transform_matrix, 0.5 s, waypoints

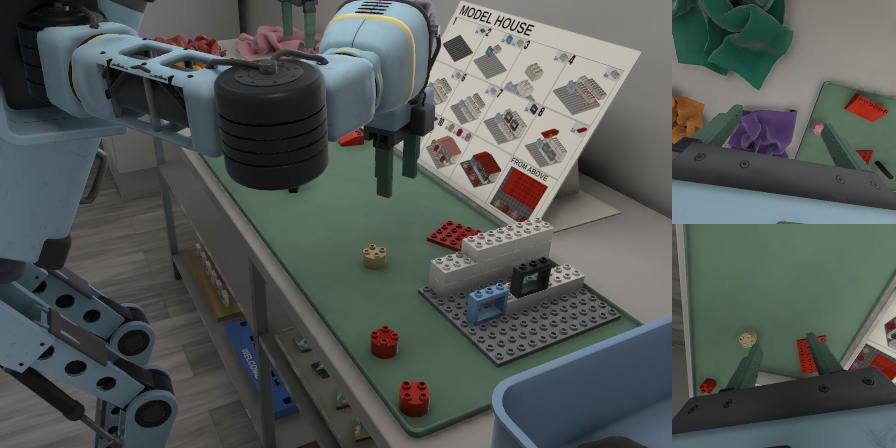R 454 -370 103, 2 0 -100, 87 50 2, 62. L 564 241 162, 0 0 -100, 0 -100 0, 110. Base. Camera 21 -1059 490, 38 78 -50, 90 -44 0
right matrix: -0.495 0.869 0.019 0.454 0.869 0.495 0.002 -0.370 -0.008 0.017 -1.000 0.103; gripper: 0.062
left matrix: 1.000 0.002 0.000 0.564 0.002 -1.000 -0.001 0.241 0.000 0.001 -1.000 0.162; gripper: 0.110
base: 0.000 0.000 0.000

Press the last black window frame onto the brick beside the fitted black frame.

right matrix: -0.810 0.585 0.019 0.401 0.586 0.810 0.012 -0.184 -0.009 0.021 -1.000 0.098
left matrix: 1.000 0.002 0.001 0.564 0.002 -1.000 -0.001 0.241 0.001 0.001 -1.000 0.162
